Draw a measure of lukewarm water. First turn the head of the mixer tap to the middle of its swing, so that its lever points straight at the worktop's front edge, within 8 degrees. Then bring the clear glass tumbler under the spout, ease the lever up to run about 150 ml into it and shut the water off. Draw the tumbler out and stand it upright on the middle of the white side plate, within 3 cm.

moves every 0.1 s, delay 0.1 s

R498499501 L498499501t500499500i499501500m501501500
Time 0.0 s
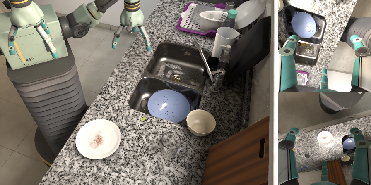C549 R417619405500600500591500541142t500418647i571541647m429541647e353591408 L495648450499600500409499459142t500582647i571459647m429459647e497611517

L501500502500501499500t500491500i492505500m508505500
L506502505500503496500t500488500i490506500m510506500
L516506509500506493500t500489500i490505500m510505500
L524510514501509489500t500492500i491505500m510505500
R498499501 L532514519501511486500t500494500i491505500m509505500
L536515521501512483500t500495500i496502500m503502500
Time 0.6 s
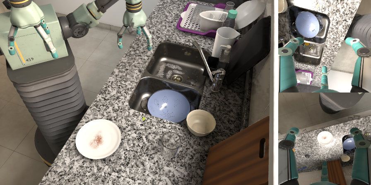C549 R417619405500600500591500541142t500418647i571541647m429541647e353591409 L500651453506600500407506465120t500568647i559466647m441466647e498612520

L538516522501514482500t500495500i497502500m503502500e505519523
L538516522502514482500t500500501i494504500m507504500e506523523
L539517521502514482500t500487501i476514498m524514498
L539517521502514481500t500498500i500500499m500500499
L539517521501514481500t500486498i489506499m511506499
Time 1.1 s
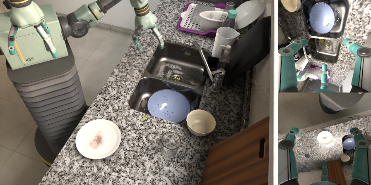C549 R417619405500600500591500541142t500418647i571541647m429541647e353591408 L518658462532595498406531484096t500561648i547473647m454473647e499621531

L541516520501514482500t500504498i512493500m488493500
L544516517501514482500t500505499
L548515513502514482500t500508500
L553515508502513482500
L558513503501512483500
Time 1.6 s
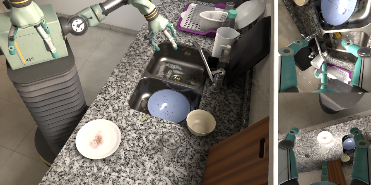C549 R417619406500600500591500541142t500418647i571541647m429541647e353591408 L539666469555583489417556505102t500560646i551471647m450471647e501637543

L560510496501511485500
L561506489501510488500e507510492
L553503485501508491500e509504485
L541500484500505494500e511505481
L530497484499503496500
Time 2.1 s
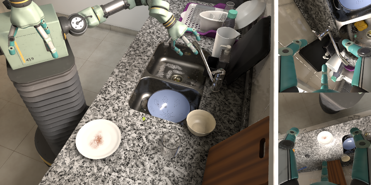C549 R417619405500600500591500541142t500418647i571541647m429541647e353591408 L565671466568570480432571519104t500561647i552470646m448470646e503644543

L525496485499502497500
L524497487499502498500e512513478
L522498488e508499480
L520497487500501499500e504484482
L518495486e501475482
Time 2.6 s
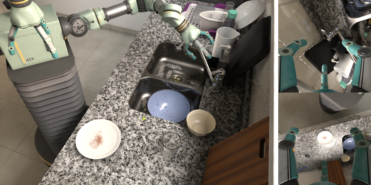C549 R417619405500600500591500541142t500418647i571541647m429541647e353591408 L578671459570568477436574522104t500561647i552470646m448470646e507648535

L518495485499501499500e500473481
L519495484499502499500e500472477
L528495478e500467463
L538493471499502499500e501465445
L545495465499502498500e503474431
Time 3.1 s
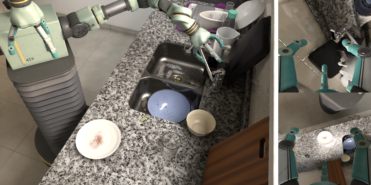C549 R417619405500600500591500541142t500418647i571541647m429541647e353591408 L588669452570567476437574523104t500561647i552470646m448470646e508635525

L545498463499503498500
L534509472
L522521484
L510526496499501499500
L503522501
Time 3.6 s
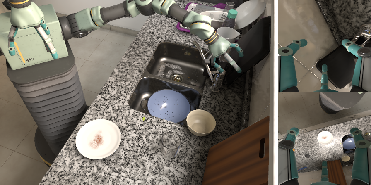C549 R417620405500600500591500541142t500418647i571541647m429541647e353591408 L606672438570566473438575524104t500561647i552470646m448470646e509631499

L498513503
hold
hold
hold
hold
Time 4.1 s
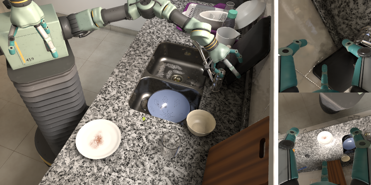C549 R417619406500600500591500541142t500418647i571541647m429541647e353591408 L607679438570566472439575524104t500561647i552470646m448470646e511634499

hold
hold
hold
L496497502
L495496502
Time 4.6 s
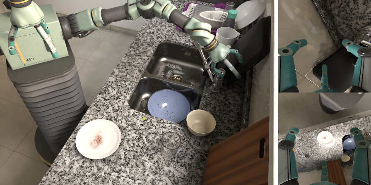C549 R417619405500600500591500541142t500418647i571541647m429541647e353591408 L607679438570566472439575524104t500561647i552470646m448470646e511634499

hold
hold
hold
L497498502
L493499504
L489499506
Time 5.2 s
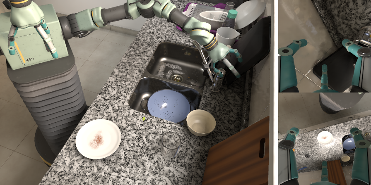C549 R417619405500600500591500541142t500418647i571541647m429541647e353591408 L607678439570566472439575524104t500561647i552470646m448470646e510634500

L485499509
L484499511
L484499513
L485499514
L487499515t500504500
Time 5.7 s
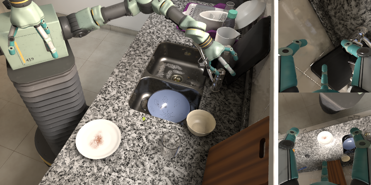C549 R417619405500600500591500541142t500418647i571541647m429541647e353591408 L602679442570565472439576524102t500558647i552470646m448470646e510632508

L489500516e500506518
L491500517t500505499e500508518
L492500518t500506499e500509518
L494499519t500507499
L496500517t500508499
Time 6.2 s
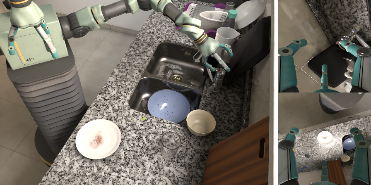C549 R417619405500600500591500541142t500418647i571541647m429541647e353591408 L598678448570565472439576524102t500557647i552470646m448470646e509634518

L498500512
L498499506t500504500
Lt500502500
Lt500500501
hold
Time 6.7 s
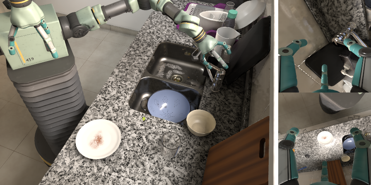C549 R417619405500600500591500541142t500418647i571541647m429541647e353591408 L597679453570566472439575524107t500565646i552470646m448470646e509636522

L498497501t500498500
L496496495t500498500
L492494486t500502500i504498500m496498500
L485492472501501500500m495497500
L477491460501502500500t500502500i504498500m496498500
L469495453502505501500
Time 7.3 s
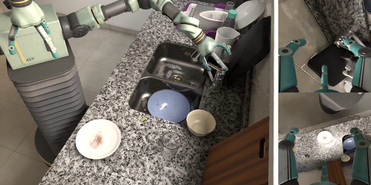C549 R417619406500600500591500541142t500418647i571541647m429541647e353591408 L595678447570566472439575524113t500565647i555468647m445468647e509633519

L463501451502509503500
L460506452503511504500e499492473
L459508452503512504500
L458509452503512504500
L458509452503512504500
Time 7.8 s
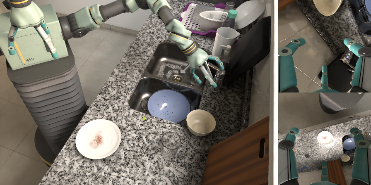C549 R417619405500600500591500541142t500418647i571541647m429541647e353591409 L579680424563570466440571536114t500565647i556468647m444468647e507627507

L457509451503512504500
L458509451503512504500
L458508452503512504500
L458508452503512504500e496501463
L458508452503512505500
